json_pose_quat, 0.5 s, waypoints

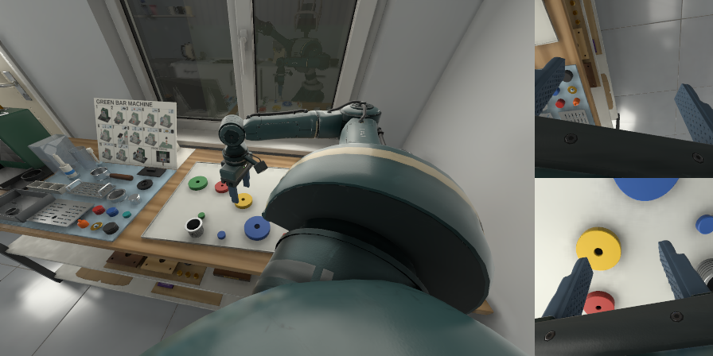R 350 -386 116, 0 -1 -100, -15 99 -1, 67. L 479 31 352, 0 0 -100, 0 100 0, 110. Base. Head -60 40. Camera 72 -74 516, 38 -66 -64, -87 -50 0
{"right": {"position": [0.350, -0.386, 0.116], "rotation": [0.000, -0.075, 0.997, -0.004], "gripper": 0.067}, "left": {"position": [0.479, 0.031, 0.352], "rotation": [0.000, 0.000, 1.000, 0.000], "gripper": 0.110}, "base": [0.000, 0.000, 0.000], "head": [-1.046, 0.699]}

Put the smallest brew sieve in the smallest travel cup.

{"right": {"position": [0.433, -0.254, 0.087], "rotation": [0.002, -0.141, 0.990, -0.003]}, "left": {"position": [0.480, 0.031, 0.352]}}
